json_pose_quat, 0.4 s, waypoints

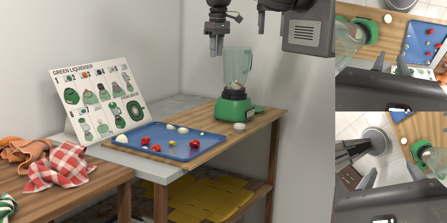R 320 40 405, 0 0 -100, 98 17 0, 82. L 502 145 312, 0 0 -100, -34 94 0, 33. Camera -840 1143 534, 83 -49 -26, -50 -86 1
{"right": {"position": [0.320, 0.040, 0.405], "rotation": [0.001, 0.643, 0.766, 0.000], "gripper": 0.082}, "left": {"position": [0.502, 0.145, 0.312], "rotation": [0.002, -0.172, 0.985, 0.001], "gripper": 0.033}}

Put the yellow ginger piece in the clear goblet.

{"right": {"rotation": [0.001, 0.644, 0.765, 0.000]}, "left": {"position": [0.454, 0.257, 0.207], "rotation": [0.001, -0.155, 0.988, 0.000]}}
